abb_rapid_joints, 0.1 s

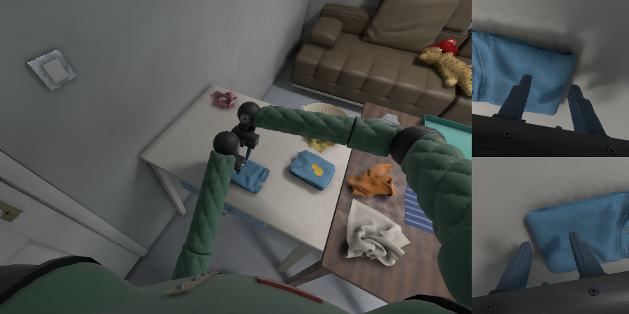R joints 63 25 -89 95 -105 79 93, 685 36 836, -16 11 -98, -40 -92 -3, 48. L joints 1 -6 -15 118 -6 -109 -11, 603 68 836, 18 -5 -98, 39 92 2, 47. Torso joints 812. Base. Head 6 53. Camera 136 5 1562, 59 6 -81, 10 -100 0
T_ROB_R: MoveAbsJ [63.2,25.2,-89.1,94.7,-104.6,79.0,92.6], vmax, fine, tool0;
T_ROB_R: g_MoveTo 47.6;
T_ROB_L: MoveAbsJ [1.2,-6.2,-14.6,117.6,-5.7,-108.8,-11.2], vmax, fine, tool0;
T_ROB_L: g_MoveTo 47.3;
Set_torso [811.7];
Set_base [0.0,0.0,0.0];
Set_head [5.6,53.2];

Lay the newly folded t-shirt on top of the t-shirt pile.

T_ROB_R: MoveAbsJ [63.6,22.4,-90.2,91.6,-104.2,81.5,92.8], vmax, fine, tool0;
T_ROB_L: MoveAbsJ [1.2,-6.2,-11.9,116.9,-2.3,-108.3,-12.2], vmax, fine, tool0;
